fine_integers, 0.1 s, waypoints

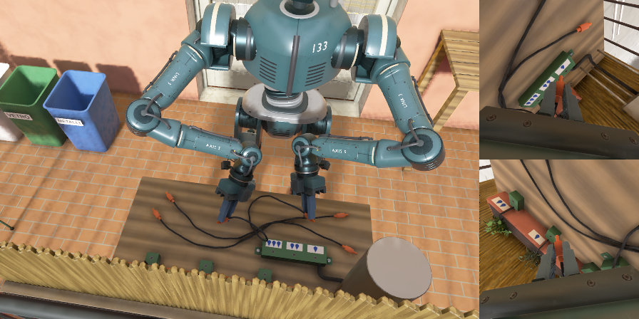R 443 -146 109, 63 -27 -73, -51 57 -64, 13. L 398 102 110, 66 19 -73, 57 51 65, 13. Base. Camera 880 -37 1043, -57 -8 -82, -14 99 0
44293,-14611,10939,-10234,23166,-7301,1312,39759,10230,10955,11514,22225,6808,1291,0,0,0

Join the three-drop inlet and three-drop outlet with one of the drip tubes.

49414,-7845,9939,-8718,22522,-2268,0,44407,5826,9955,9745,22012,1875,26,1,-12,-2
